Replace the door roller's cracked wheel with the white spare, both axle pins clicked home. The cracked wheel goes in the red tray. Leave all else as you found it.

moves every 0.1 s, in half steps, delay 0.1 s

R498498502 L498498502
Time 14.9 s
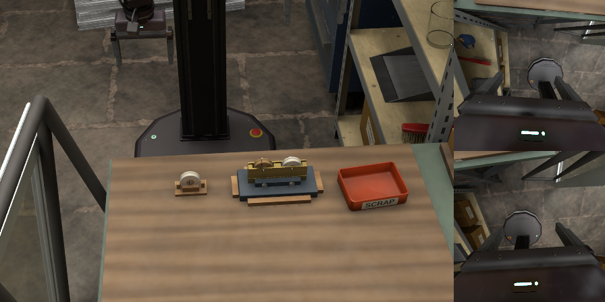C545 R443742567500600500400500496110e420699654 L541719574500600500400500496110e592622620

B504500497
B513501489
B524502479
B533502472
B538502468
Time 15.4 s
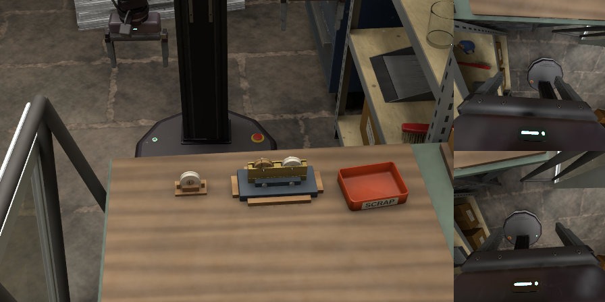C545 R438741561500600500400500501110e420699647 L537719562500600500400500501110e589622604

B539502467
B534501471
B525501479
B513501488
hold
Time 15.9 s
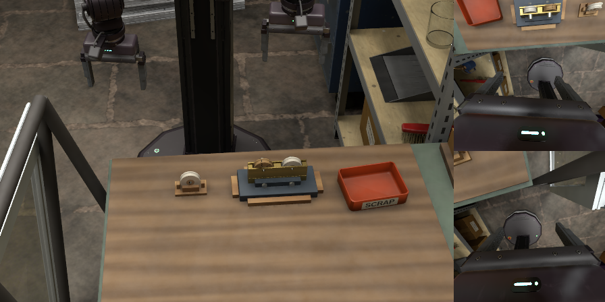C545 R428742546500600501401500511110e418699637 L526719538500600501401500511110e584622577

hold
hold
hold
R496504492
hold
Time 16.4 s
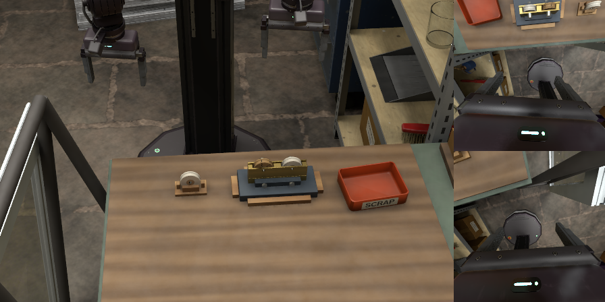C545 R429742548500600500401500511110e418699636 L527719540500600500401500511110e583622577

hold
hold
L500496508
hold
R510492496494500498490 L494492494500506500490
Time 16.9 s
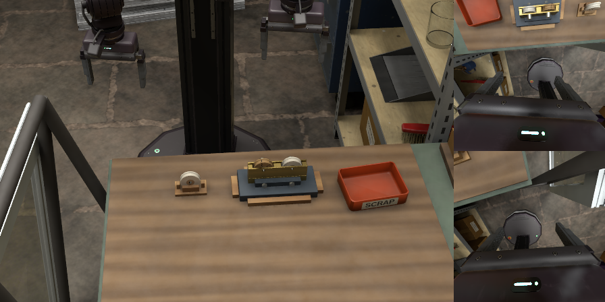C545 R429741548500600500401500511110e418699636 L527719540500600500401500511110e583622578

R532480484486500496500 L490482482500518500500
R558466474476500496472 L486472472500530500472
R582452467468502494500 L482462466500540500500
R594446463462502492462 L480456460500546500475e472470474
R596448461460502492500 L478458456498548500500e462458470
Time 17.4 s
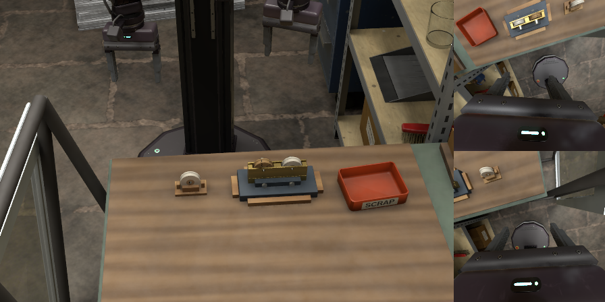C545 R446732540504597476401507511073e413700636 L523711531499600501408499540068e579618573

R598450459460500490473 L478462456498548500478e462464472
R598452459460500490500 L478466456500548500500e464474474
R598454461460500490478 L480470456500548500478
R598458461460500490500 L480474456498548500500
R598460463460500490493 L480476456498548500493
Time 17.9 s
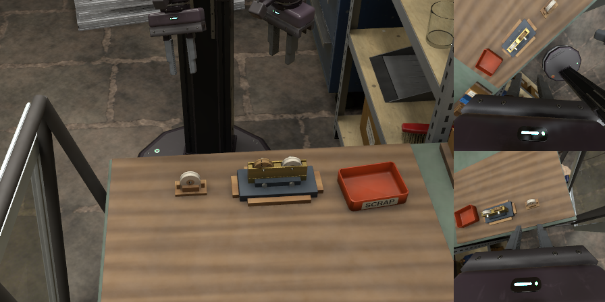C545 R474719528511581442402519507028e397693613 L518703518499600500436500577028e570610566

R596462463460502490500 L480478458500548498500
R596466463460502490500 L478482458500548498500
R596468463460500490500 L478486458498548500500
R588470469462498492500 L482488460498546500500
R578476475468500494500 L484490466500540500500e454488482
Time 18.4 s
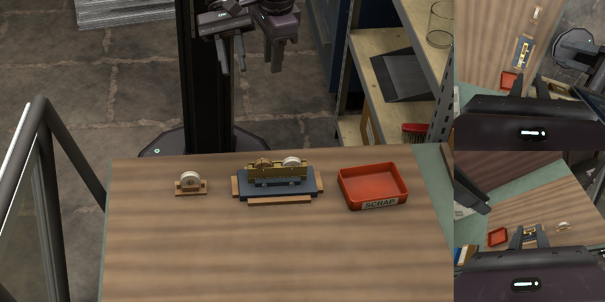C545 R500711518517553417404528499025e405675583 L513699505500600500476500597025e559607560

R560480482474500494500 L484492476500530500500
R540484488482500496500 L488496484498522500500
R520492494490500498500 L492498492498512500500
R508496500 L496498500500504500500
Re500496498
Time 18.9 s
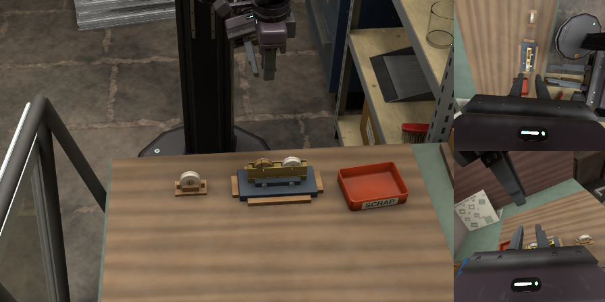C545 R511708514518540410405531495025e417670578 L511698501500600500494500600025e553605558

hold
hold
hold
hold
R496498504
R494498506 L496496506
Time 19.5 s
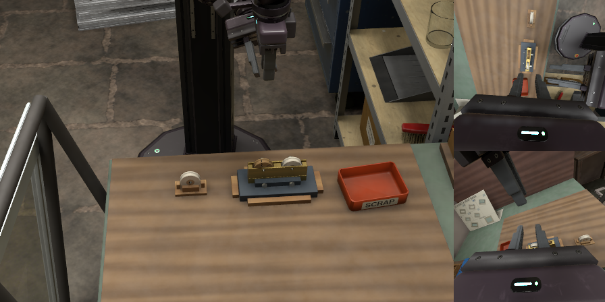C545 R511708514518540410405531495025e416669578 L511698501500600500494500600025e553605558

R496498506
hold
L498498504
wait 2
R498502504 L498504504
R496512504e498518504 L498512504e494516496
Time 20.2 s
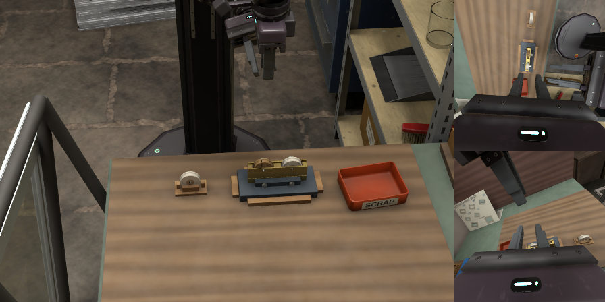C545 R511708514518540410405531495025e416669578 L511698501500600500494500600025e553606558

R498522504e498532502 L498522504e494528498
R498532502e498540502 L498532504e494538498
R498540502e500544502 L498540502e492544496
R498548502e502548504 L498548502e492548496
R498550502e502550506 L498550504e494550496
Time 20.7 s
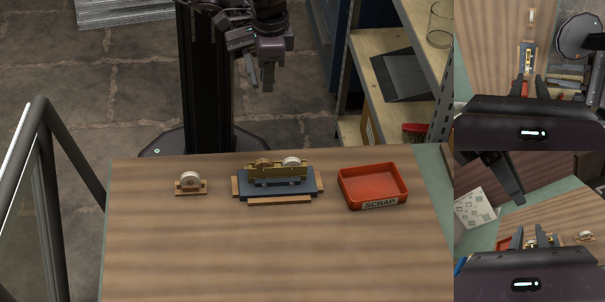C545 R510719514518541410405531495025e416679578 L511709501500600500494500600025e553615558

R498544504e500546504 L498544504e494546496
R498538504e500544502 L498538504e494544496
R498536504e500544502 L498536504e494544496
R498538504e500544504 L498540504e494544496
R498538504e500542502 L498538502e494542496
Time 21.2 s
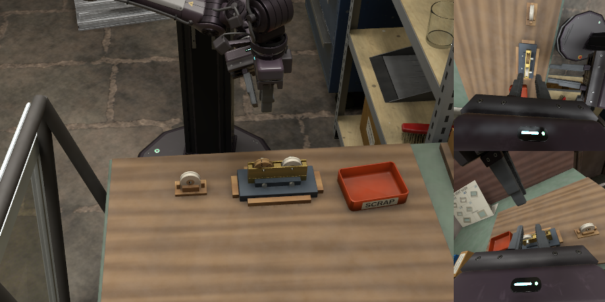C545 R510731514518540410405531495025e416691578 L511721501500600500494500600025e553627558

R498538502e500542502 L500538502e494542496
R498536502e500544502 L498536504e494542498
R500538502e500544502 L498538504e494542498
R498538502e500544502 L498538502e494544498
R498538504e500544504 L498540502e494544496
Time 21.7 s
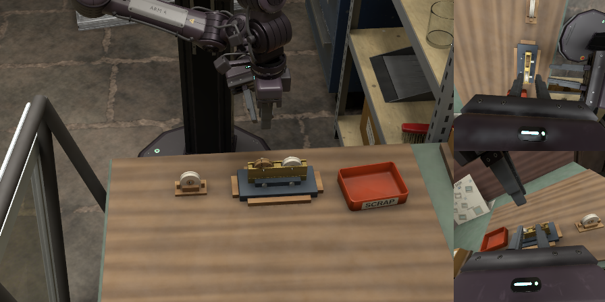C545 R510742514518540410405531495025e416702578 L511732501500600500494500600025e553639558

R498536504e500542502 L498536504e494540498
R498538502e500544502 L498536504e494542498
R498538502e500544502 L498538504e494544498
R498540502e500544502 L500540502e494546496
R498538502e500544502 L500538502e494544498
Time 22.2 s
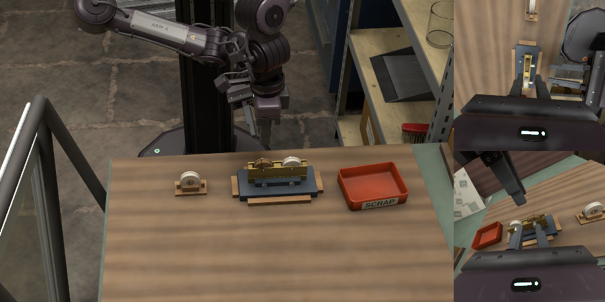C545 R510753514518540410405531495025e416713578 L511743501500600500494500600025e553650558

R498538504e500544502 L498538504e494544498
R498532504e498542502 L498532504e494540498
R498522502e498538500 L498524502e494534498
R498512502e498524500 L498514502e494522498
hold
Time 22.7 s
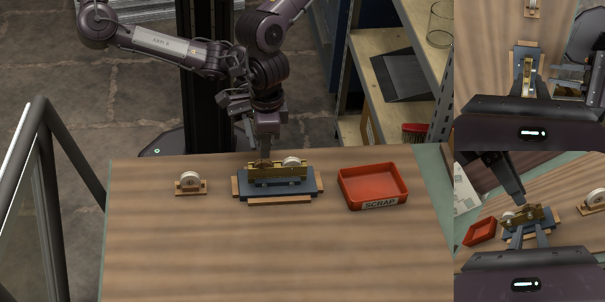C545 R510761514518540410405531495025e416722578 L511751501500600500494500600025e553659559

hold
hold
hold
hold
R500506484 L498514500
R502510466 L498528496
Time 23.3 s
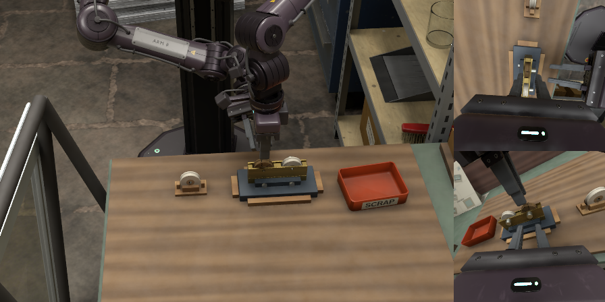C545 R510761514518540410405531495025e416723578 L511751501500600500494500600025e553659558

R502512460 L500532496
R502508464498498498500 L500528498
R500504476 L498522502
R498500486 L498512502
R498498494500500500500
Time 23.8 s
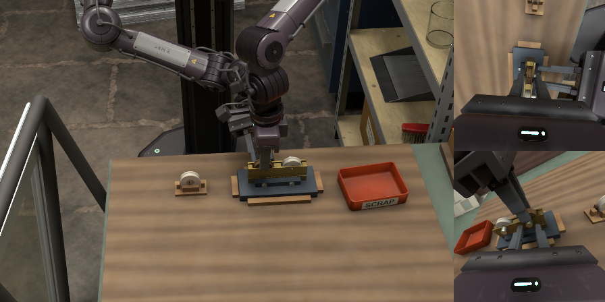C545 R511764505519540410405531494025e418725580 L511759500500600500494500600025e551663557

hold
hold
R498498496498500500475 L500500502500500500475
hold
hold
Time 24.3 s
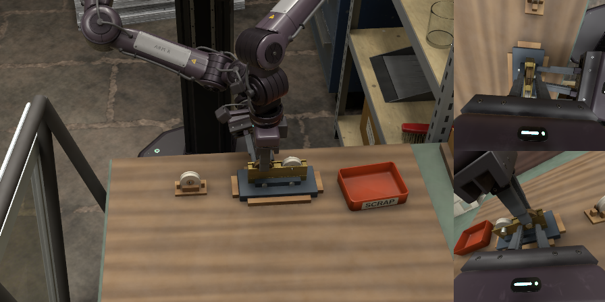C545 R511764505518540410405531495025e419725580 L511759500500600500494500600025e552663557

hold
hold
L498500502
hold
R500498506 L498500498
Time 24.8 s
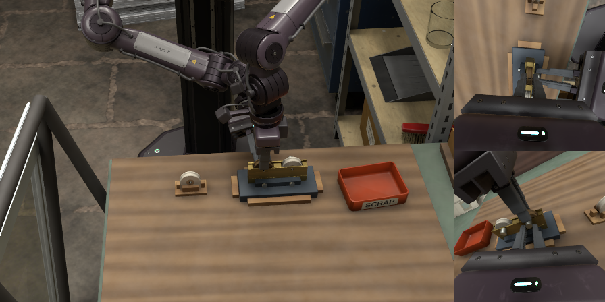C545 R511764504518540410405531495013e419725580 L511759500500600500494500600013e551663557

R500498514 L498500494
R500498526 L498500496
R498498536
R498498536 L498500498
R498498530 L498500502
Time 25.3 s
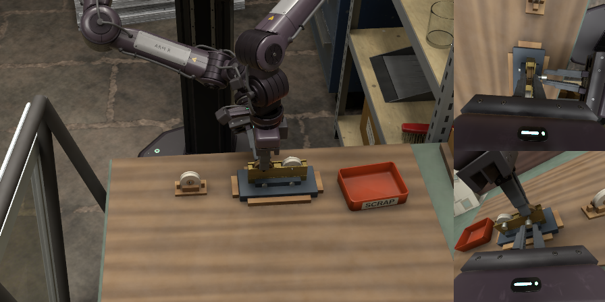C545 R511764510519540410405531494013e417725579 L511759499500600501494499600013e551663556

R496500522 L500498504
R496498516
L498498506
hold
hold
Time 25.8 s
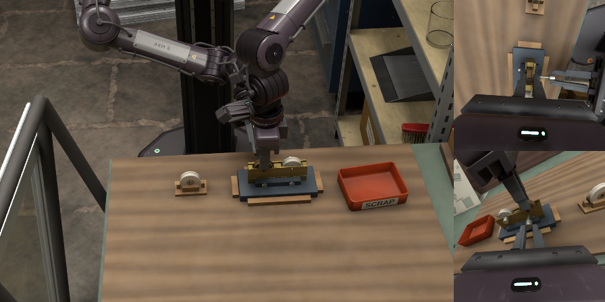C545 R511764513518540410405531494013e417724579 L511759500500600500494500600013e552663557

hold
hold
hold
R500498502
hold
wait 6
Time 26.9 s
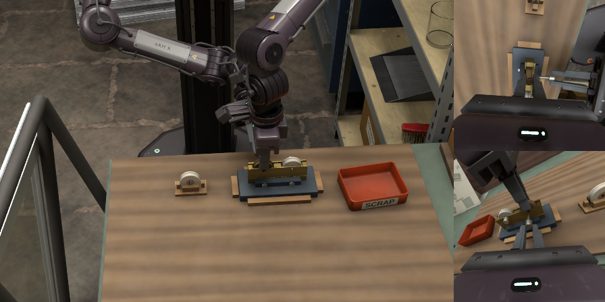C545 R511764513518540410405531494013e417724579 L511760500500600500494500600013e552663557

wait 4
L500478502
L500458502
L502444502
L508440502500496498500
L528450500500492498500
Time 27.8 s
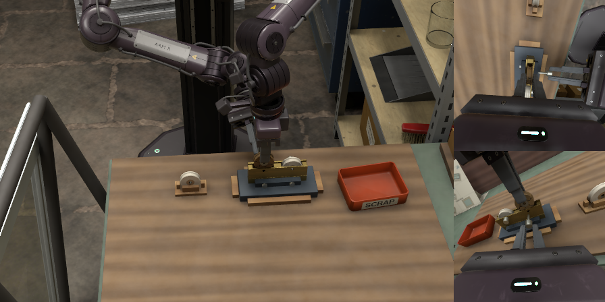C545 R511764513518540410405531494013e417724579 L511750500500600500494500600013e553658559

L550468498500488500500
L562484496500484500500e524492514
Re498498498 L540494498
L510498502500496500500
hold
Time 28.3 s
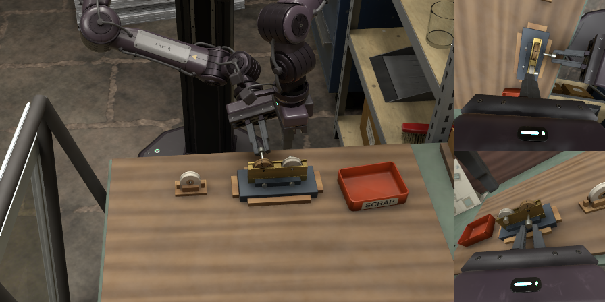C545 R511764513518540410405531494013e417724579 L523745499500600500484500599000e558656562

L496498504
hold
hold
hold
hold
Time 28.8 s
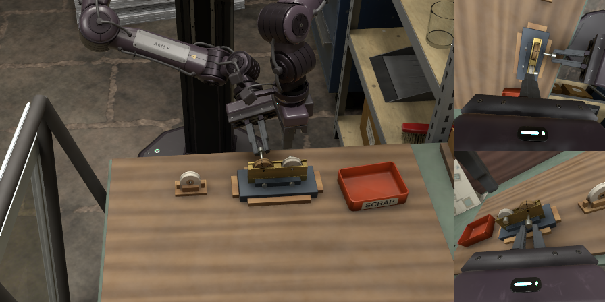C545 R511764513518540410405531494013e417724579 L522745499500600500483500599000e558656562

hold
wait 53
L478504504500504500525
L460512506500508500500
L450522508500508500500
L452530506500508500500
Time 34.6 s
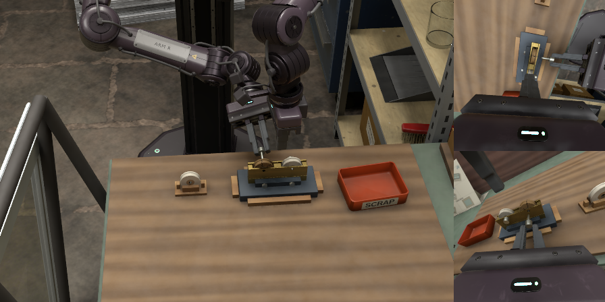C545 R511764513518540410405531494013e417724579 L517747499500600500487500599000e555658560

L464528506500510500500
L480522504500508500500
L492512504498504500500
L498502504498502500500
hold
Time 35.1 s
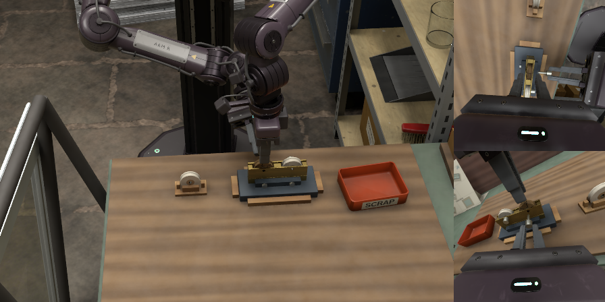C545 R511764513518540410405531494013e417724579 L510753500500600500493500600025e552660558

L498498502
hold
hold
hold
hold
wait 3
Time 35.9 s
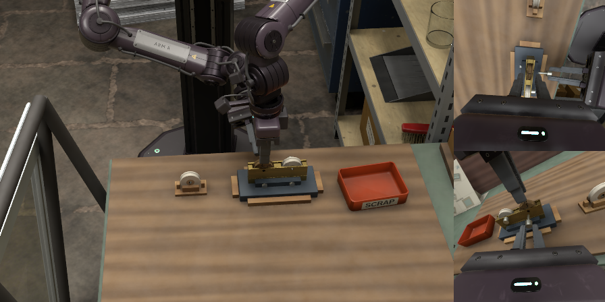C545 R511764513518540410405531494013e417724579 L510753500500600500493500600025e552660558

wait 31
L498500504
L498510504
L500520504
L500524502
L500522502
L498514502500500500500
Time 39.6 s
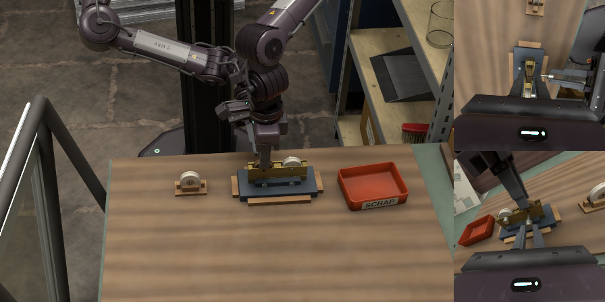C545 R511764513518540410405531494013e417724579 L511758500500600500493500600025e552663557

L498508502
hold
L500500504
L500498504500500500475
hold
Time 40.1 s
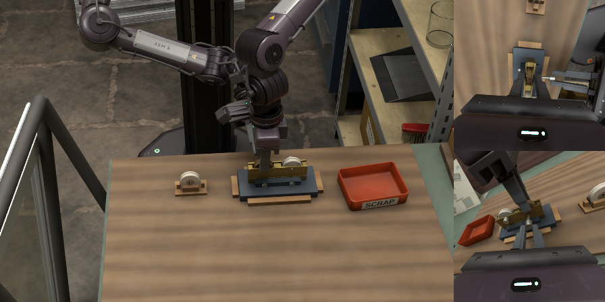C545 R511764513518540410405531494013e417724579 L511760500500600500493500600025e552664557

hold
hold
hold
hold
L498496502
L498490502
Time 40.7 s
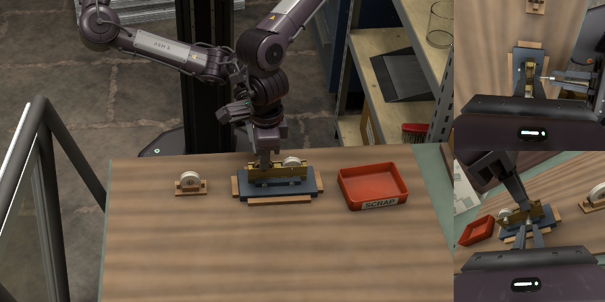C545 R511764513518540410405531494013e417724579 L511760500500600500493500600013e551664557

L498478504
L498460504
L500444502e494474504
L514442502500496500500e500470508
L530452500500492500500
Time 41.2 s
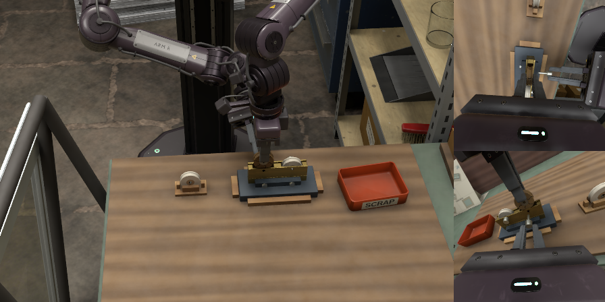C545 R511764513518540410405531494013e417724579 L511750500500600500493500600013e553658559

R498498502 L558468498500484500500
L586484495500478500500
L602494493500474500500
L606498493500474498500
L608498493500472498500e528506514
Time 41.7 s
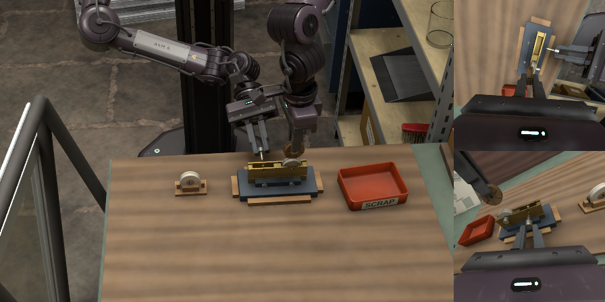C545 R511764513518540410405531494013e417724579 L532744498499600500474500597013e564658564

L606500495500472500500e522506510
L606504495500472500500
L602512493500474498500
L586526495500478498500
L566540497500482498500
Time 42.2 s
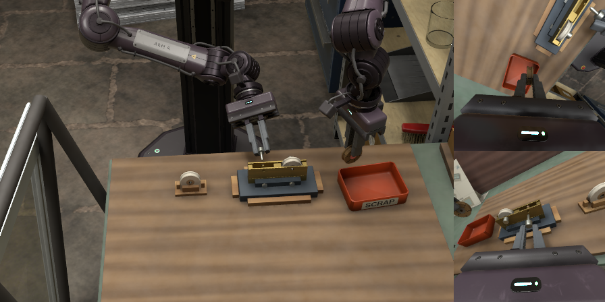C545 R511764513518540410405531494013e417724579 L562747495500600501451499587013e570661567

L542544500498490500500
L518540502498496500500
L504522502
hold
hold
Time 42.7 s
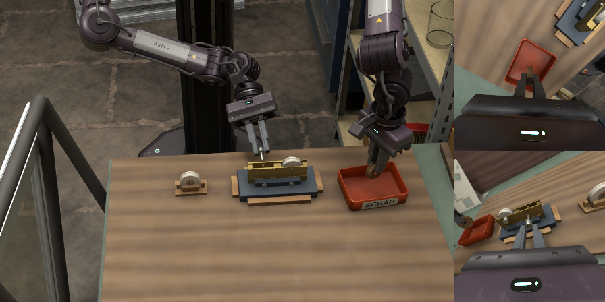C545 R511764513518540410405531494013e417724579 L570757494500600500445500583013e570666567

L498498504
hold
hold
L498496504
hold
hold
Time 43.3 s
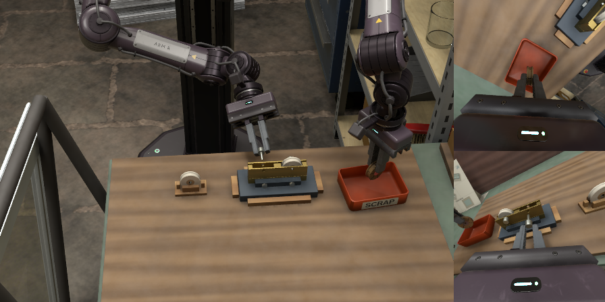C545 R511764513518540410405531494013e417724579 L570757494500600500445500583013e571666567

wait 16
L498516504
L498536504500498500500
L498544502
L498538502
L498526504
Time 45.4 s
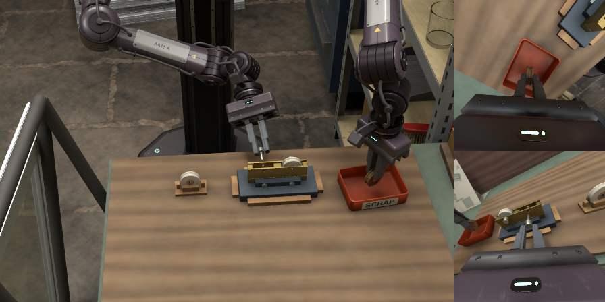C545 R511764513518540410405531494013e417724579 L570764494500600501444499583013e570670565

L498514506
L498504504
hold
hold
hold
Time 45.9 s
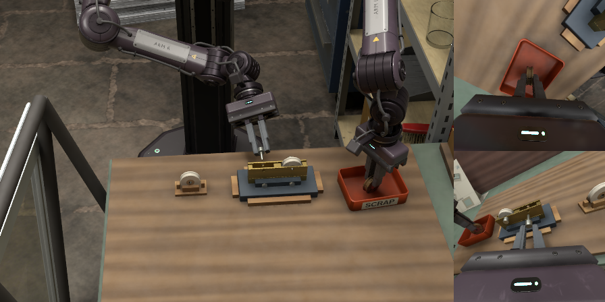C545 R511764513518540410405531494013e417724579 L570768494500600500444499583013e570672565

hold
L498498504500500498512
hold
hold
hold
hold
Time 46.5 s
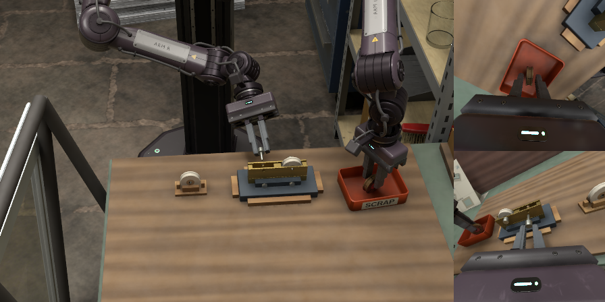C545 R511764513518540410405531494013e417724579 L570768494500600500444500583025e569671565

hold
L498492504
L498470504
L494448502
L480436504500502500500
L460438506500506500500
L436450503500510500500
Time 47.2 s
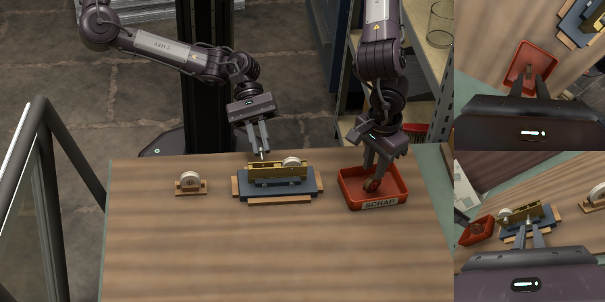C545 R511764513518540410405531494013e417724579 L567757494500600500445500584025e570666567

L414466505500512500500
L400484505500514500500
L396494505500516500500
L394498507500516500500
L394498505500516500500
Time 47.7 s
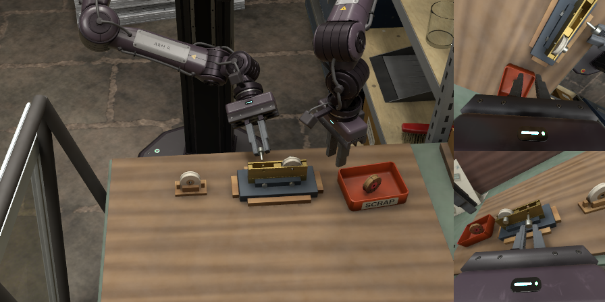C545 R511764513518540410405531494013e417724579 L542751495500600500457500590025e564663563

L396498505500516500500
L396498505500516502500e444496474
L394498505500516502500e436494473
L394496505500516500500e428484477
L394498505500516500500e422492477
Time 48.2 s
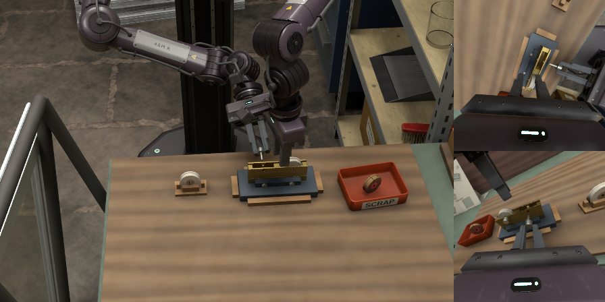C545 R511764513518540410405531494013e417724579 L513751496500600500471500596025e549661556

L396498505500516500500e422504479
L396500507500514500500e420508483
L398498505498514500500e416506487
L404502505500514500500
L414508505500514500500
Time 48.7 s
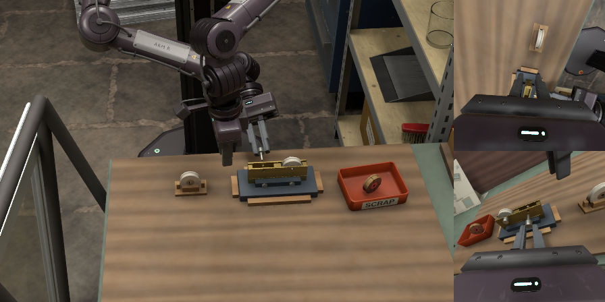C545 R511764513518540410405531494013e417724579 L485751496500600500485500599025e527662553

L430516505500512502500
L450520504498508502500
L472524504
L488520504500502500500
L496510502
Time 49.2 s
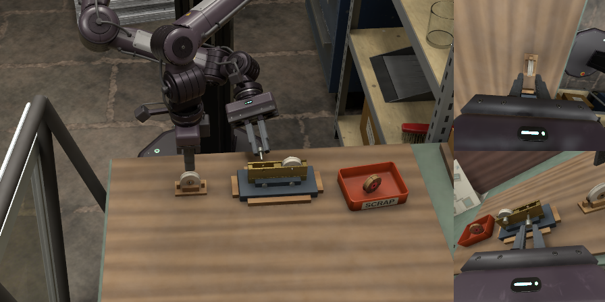C545 R511764513518540410405531494013e417724579 L471756497500600500493500600025e517666552

hold
L500500504
hold
hold
hold
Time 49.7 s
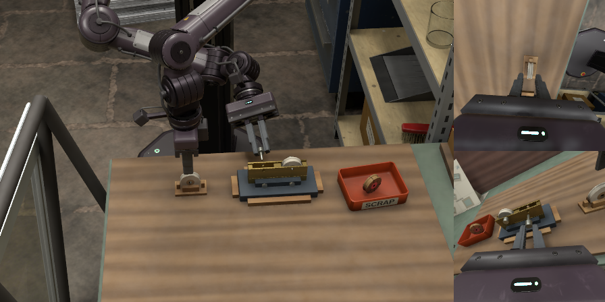C545 R511764513518540410405531494013e417724579 L470758497500600500493500600025e516667552

hold
hold
L502498502
hold
hold
L500498504
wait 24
L500514506
L500530508
